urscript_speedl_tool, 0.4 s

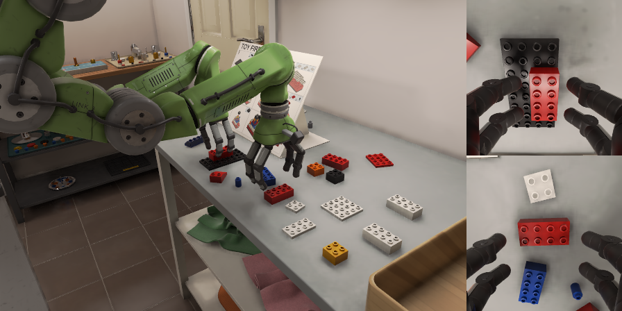R 70 414 730, 0 100 1, -86 0 -51, 76, tips 18 -46 146, 18 46 146, -18 46 146, -18 -46 146. L -71 429 942, 7 100 4, -49 0 87, 45, tips 19 30 147, 18 -31 147, -18 -30 147, -18 30 147. Base. Camera 469, -3 44 90, 100 7 0

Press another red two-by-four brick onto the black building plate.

speedl(in_tool([0.000, 0.000, 0.000, 0.00, 0.00, 0.00]), a=5) # right
rq_move(101) # right
set_thumb([0.000, 0.000, 0.000]) # right
set_index([0.000, 0.000, 0.000]) # right
set_middle([0.000, 0.000, 0.000]) # right
set_ring([0.000, 0.000, 0.000]) # right
speedl(in_tool([-0.007, 0.106, -0.039, 0.04, 0.04, 0.67]), a=5) # left
rq_move(105) # left
set_thumb([0.000, 0.040, 0.000]) # left
set_index([0.000, -0.035, 0.000]) # left
set_middle([0.000, -0.038, 0.000]) # left
set_ring([0.000, 0.038, 0.000]) # left
set_base([0.000, 0.000, 0.000])
